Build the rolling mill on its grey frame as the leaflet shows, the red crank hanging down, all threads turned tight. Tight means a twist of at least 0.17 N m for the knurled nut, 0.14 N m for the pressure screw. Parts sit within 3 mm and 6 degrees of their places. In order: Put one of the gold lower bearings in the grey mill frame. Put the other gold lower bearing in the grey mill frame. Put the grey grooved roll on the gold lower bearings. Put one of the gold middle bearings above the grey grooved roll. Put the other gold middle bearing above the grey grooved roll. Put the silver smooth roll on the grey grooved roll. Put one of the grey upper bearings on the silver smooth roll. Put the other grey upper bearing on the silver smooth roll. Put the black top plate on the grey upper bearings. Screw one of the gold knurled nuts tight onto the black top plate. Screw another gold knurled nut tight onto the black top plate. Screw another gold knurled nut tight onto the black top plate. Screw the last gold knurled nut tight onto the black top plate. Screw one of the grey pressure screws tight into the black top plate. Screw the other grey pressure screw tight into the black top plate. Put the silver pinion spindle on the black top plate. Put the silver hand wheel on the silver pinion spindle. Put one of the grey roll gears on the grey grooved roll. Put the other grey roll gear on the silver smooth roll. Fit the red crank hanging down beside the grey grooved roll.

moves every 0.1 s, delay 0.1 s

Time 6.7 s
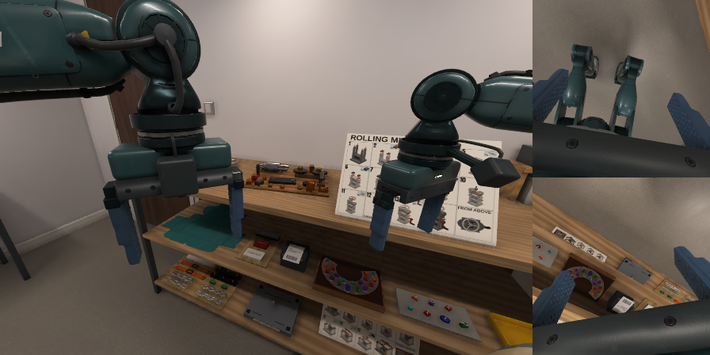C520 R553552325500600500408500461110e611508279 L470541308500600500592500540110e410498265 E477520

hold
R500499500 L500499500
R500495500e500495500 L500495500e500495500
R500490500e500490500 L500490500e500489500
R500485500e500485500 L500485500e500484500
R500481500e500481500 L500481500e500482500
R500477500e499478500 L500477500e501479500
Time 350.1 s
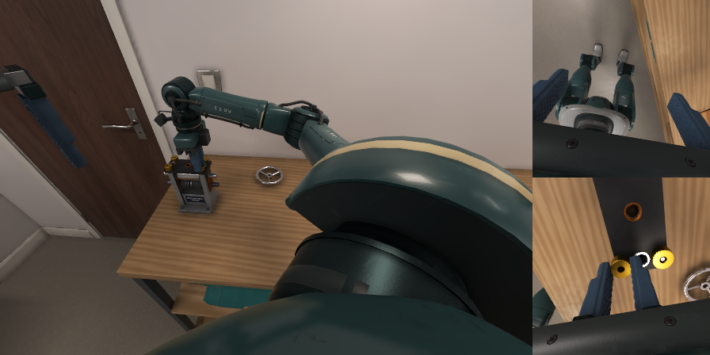C541 R446596374500600501526499596021e518555359 L434533286500600500558500581110e405491219 E446541

R500500502500555500500
R500500502500555500500
R500500502501554500500
R500500502501554500500
R500500502501554501500
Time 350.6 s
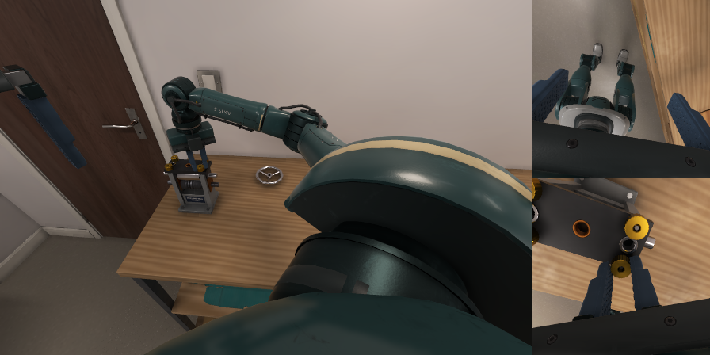C541 R446596374501600500596499528021e517557358 L434533286500600500558500581110e405491219 E446541

R500501502501554500500
R500501502501554500500
R500501502500554501500
R500501502500554500500
R500501502501554500500
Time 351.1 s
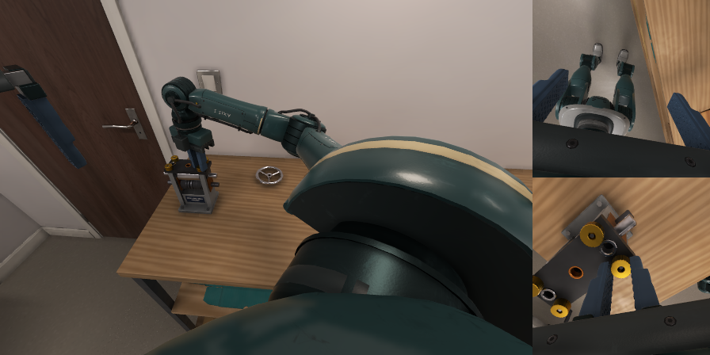C541 R446596374500600500575500434021e517559358 L434533286500600500558500581110e405491219 E446541

R500501502501554500500
R500501502500551500500
R500501502500532501500
hold
R501501502501502500500
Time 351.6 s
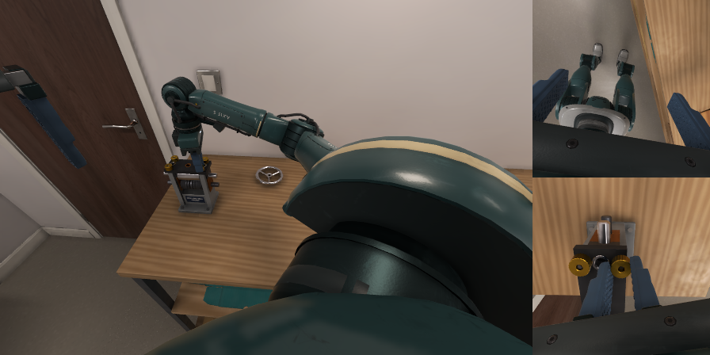C541 R446596374500600500516500401021e516561357 L434533286500600500558500581110e405491219 E446541

hold
hold
R500501502501500500510
R500501502501500500507
hold
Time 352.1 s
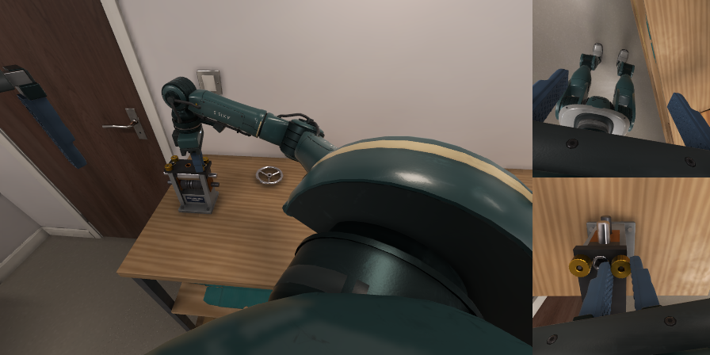C541 R446596374500600501514501401029e516561357 L434533286500600500558500581110e405491219 E446541

R500500500500499500500
R500500499500495500500
R500500500500475500500
R500500500500454500500
R500499500500444500500
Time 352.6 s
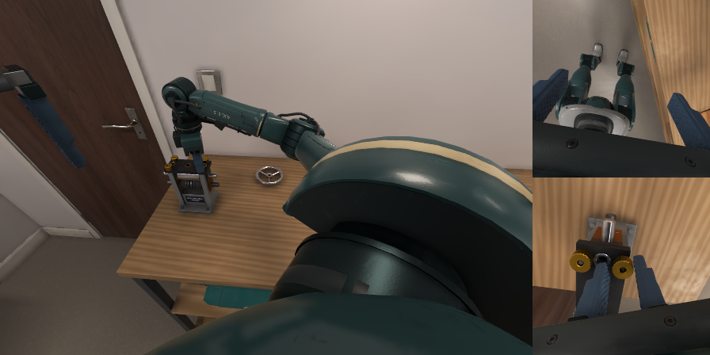C541 R446596374500600501549501413028e517560357 L434533286500600500558500581110e405491219 E446541

R500499500500442499500
R500500500500442499500
R500500500500442500500
R500500500500442500500
R500500500500442500500
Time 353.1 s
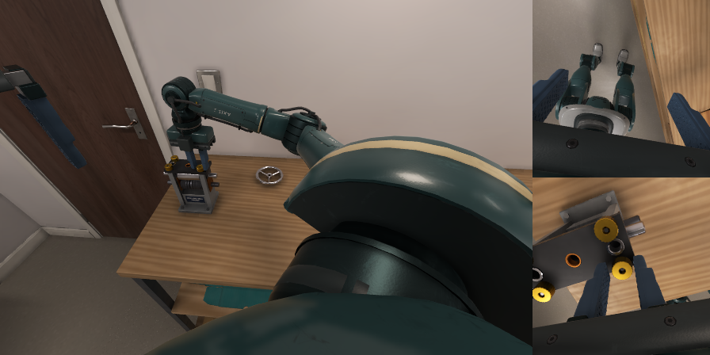C541 R446596374500600501600499503028e517557358 L434533286500600500558500581110e405491219 E446541

R500500500500442500500
R500500500500442500500
R500500500500442500500
R500500500500442500500
R500500500500442500500
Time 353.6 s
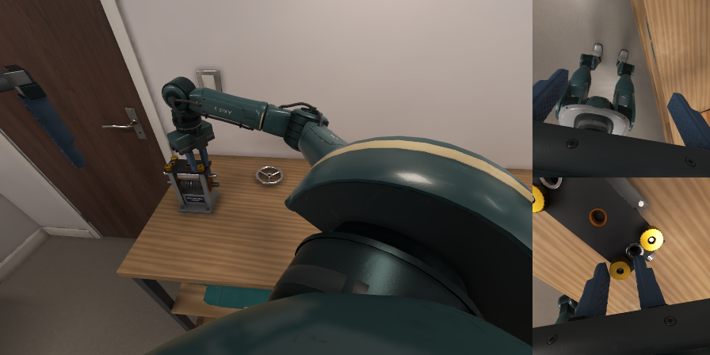C541 R446596374500600501544499590028e518555358 L434533286500600500558500581110e405491219 E446541

R500500500500442499500
R500500500500442500500
R500500500500442500500
R500500500501442500500
R500500500500442500500
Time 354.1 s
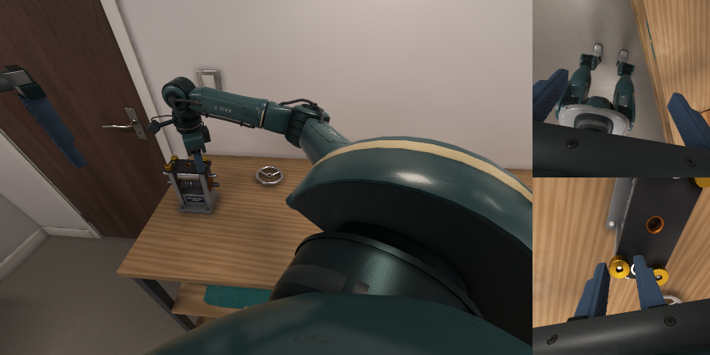C541 R446596374500600501440499580028e518553359 L434533286500600500558500581110e405491219 E446541

R500500500500442499500
R500500500500442499500
R500500500500442500500
R500499500500442500500
R500500500500442500500
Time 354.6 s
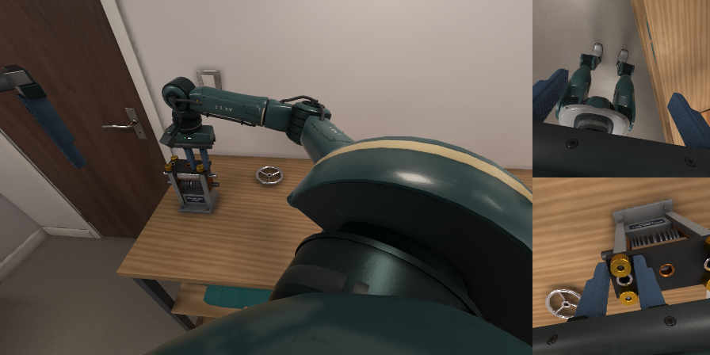C541 R446596374500600501401500484028e519551359 L434533286500600500558500581110e405491219 E446541

R500500500500442499500
R500500500500442499500
R499500500500446500500
R500500500500466500500
hold
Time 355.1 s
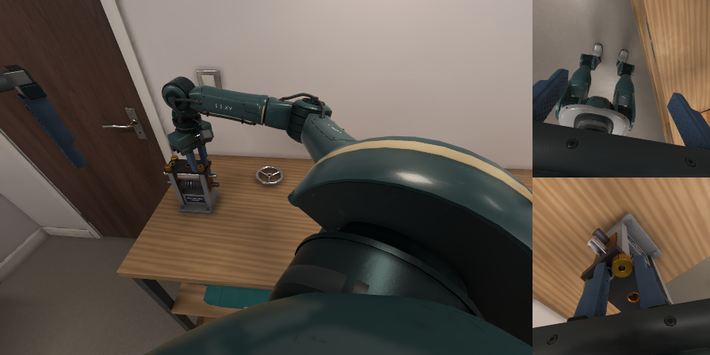C541 R446596374500600501455501411028e519550359 L434533286500600500558500581110e405491219 E446541

hold
R500500500500500500500
hold
R500500500500504500482
R500500500500523500500
R500500500500543500500
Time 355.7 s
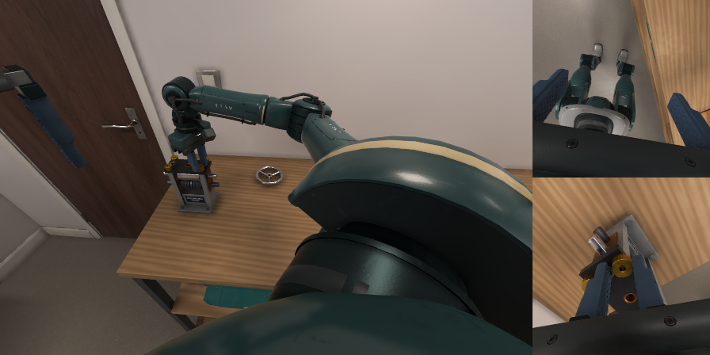C541 R446596374500600501444501417021e519551359 L434533286500600500558500581110e405491219 E446541

R500500501500552500500
R500501501500554500500
R500501501500554500500
R500501501500554501500
R500501501500554501500
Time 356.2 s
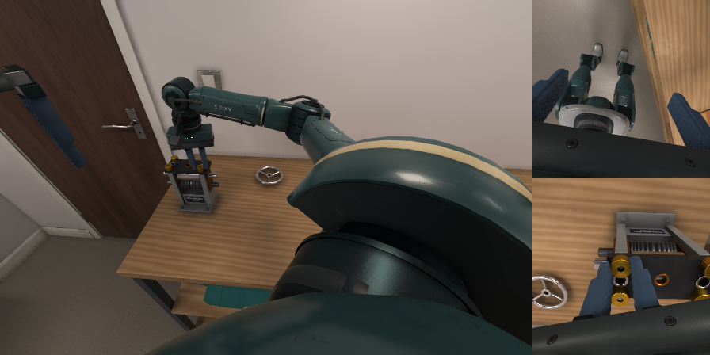C541 R446596374500600501400500502021e519552359 L434533286500600500558500581110e405491219 E446541

R500501501500554500500
R500501501500554500500
R500501501500554501500
R500501501500554501500
R500501501500554500500
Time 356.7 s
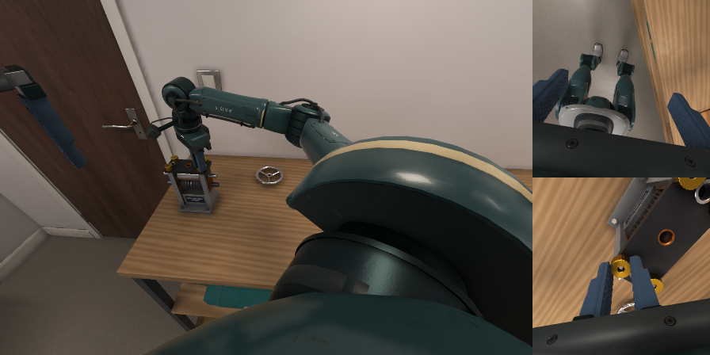C541 R446596374500600501449500586021e519554359 L434533286500600500558500581110e405491219 E446541

R499501501500554500500
R499501502500554500500
R499501502500554501500
R500501502501554501500
R500501502500554500500
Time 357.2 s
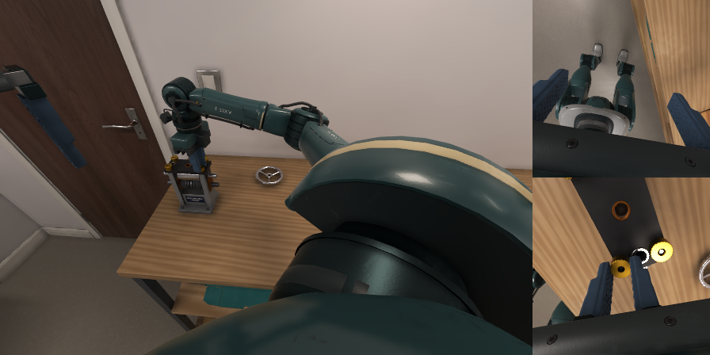C541 R446596374500600501546499589021e518555359 L434533286500600500558500581110e405491219 E446541

R499501502500554500500
R499501502501554500500
R500501502501554501500
R500501502501554501500e501501500
R500501502500555500500
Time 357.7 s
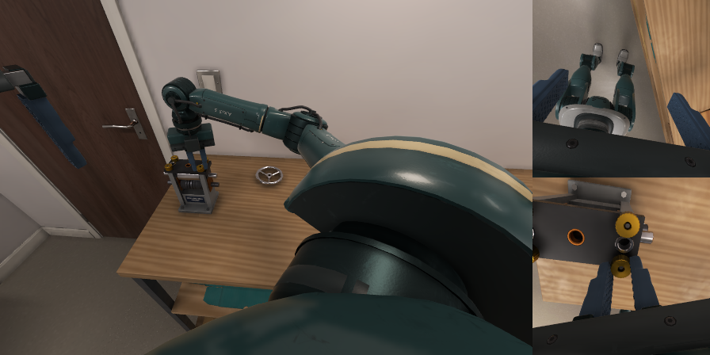C541 R446596374500600501600500508021e518557358 L434533286500600500558500581110e405491219 E446541

R500501502500554500500
R500501502500554500500
R500501502500554500500
R500501502500554500500
R500501502500554500500
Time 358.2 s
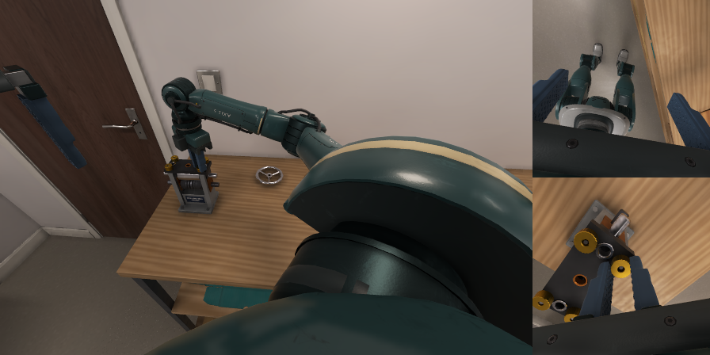C541 R446596374500600501560500420021e517559358 L434533286500600500558500581110e405491219 E446541

R501501502500551500500
R501501502501532500500
hold
R501501502500502500500
hold
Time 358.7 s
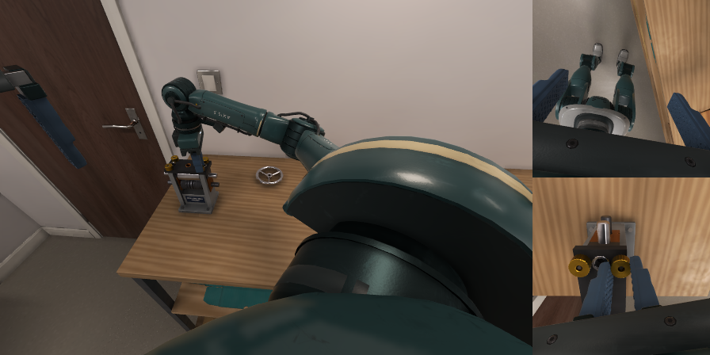C541 R446596374500600501515501401021e516560357 L434533286500600500558500581110e405491219 E446541

hold
R500500501500500500500
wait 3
R500500500500500500500
hold
hold
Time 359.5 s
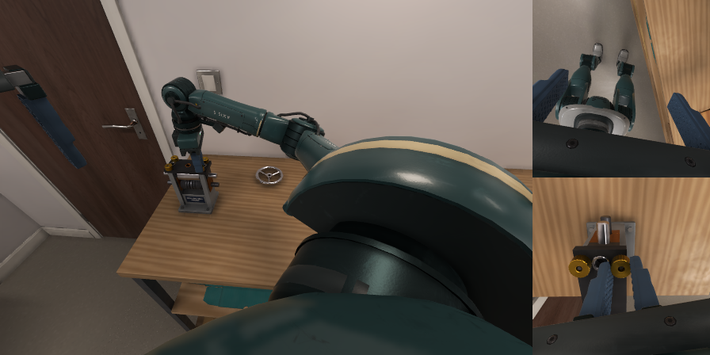C541 R446596374500600501514501401021e516561357 L434533286500600500558500581110e405491219 E446541

hold
R500500500500500500510
R500500500500500500508
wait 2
R500500500500499500500
R500500501500484500500
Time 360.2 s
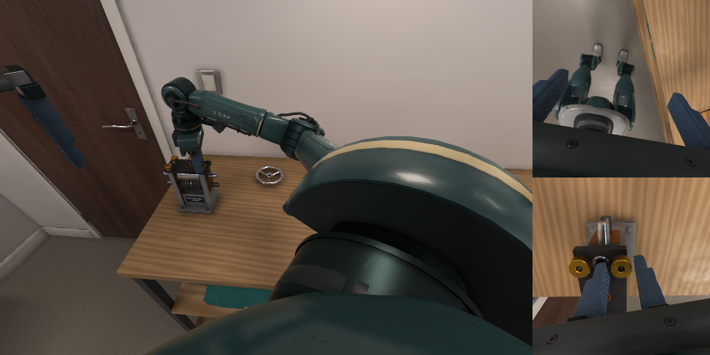C541 R446596374500600501514501401029e516561357 L434533286500600500558500581110e405491219 E446541

R500501501501460500500
R501501501501446500500
R501500500500443500500
R500500500500442499500
R500500501500442499500
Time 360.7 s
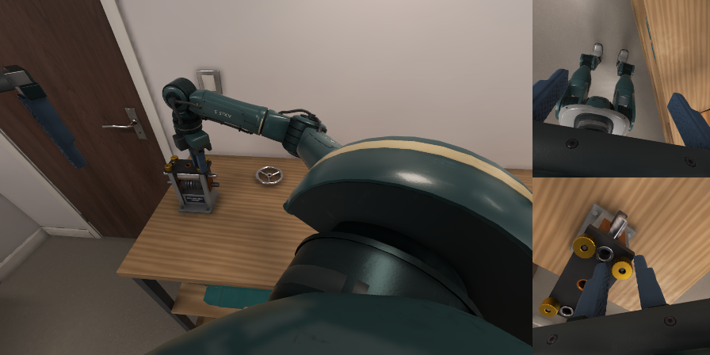C541 R446596374500600501582501443029e517558358 L434533286500600500558500581110e405491219 E446541

R500500500500442500500
R500500500500442500500
R500500500500442500500
R500500500500442500500
R500500500500442500500
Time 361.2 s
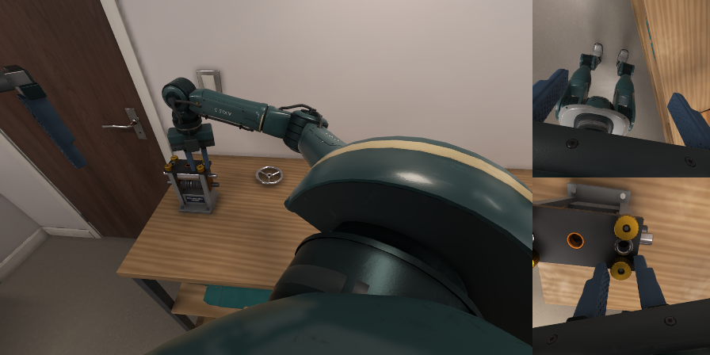C541 R446596374500600501589499546029e518556358 L434533286500600500558500581110e405491219 E446541

R500500500501442500500
R500500500501442500500
R500500500500442499500
R500500500500442499500
R499500500500442500500
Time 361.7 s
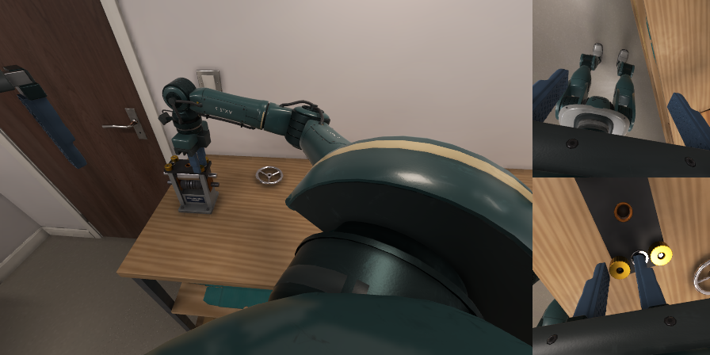C541 R446596374500600501500499600029e518554359 L434533286500600500558500581110e405491219 E446541

R500499500500442500500
R500500500500442499500
R500500500500442500500
R500500500500442500500
R500500500500442500500
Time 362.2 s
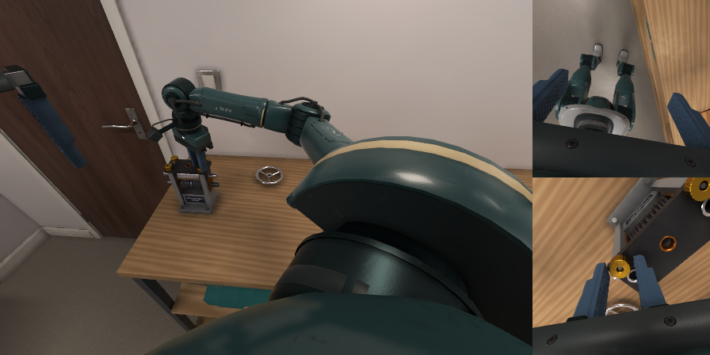C541 R446596374500600501411499546029e519552359 L434534286500600500558500581110e405491219 E446541

R500500500500442499500
R500500500501442499500
R500500500500442500500
R500500500500442500500
R500500500500442500500
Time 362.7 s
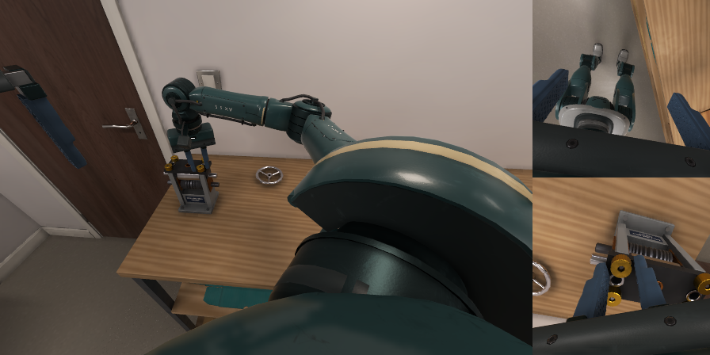C541 R446596374500600501419500442029e519551359 L434533286500600500558500581110e405491219 E446541

R500500500500457499500
R500500500500480500500
R500500500
hold
R500500500500501500481
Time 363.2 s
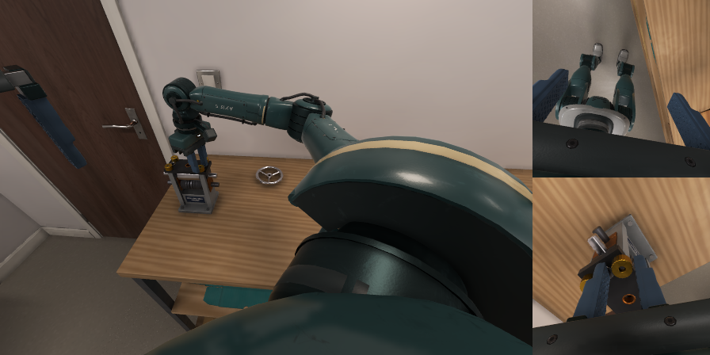C541 R446596374500600501457500410029e519550359 L434533286500600500558500581110e405491219 E446541

R500500500500515500500
R500500500500536500500
R500500501500550500500
R500500501500553500500
R500500501500554500500
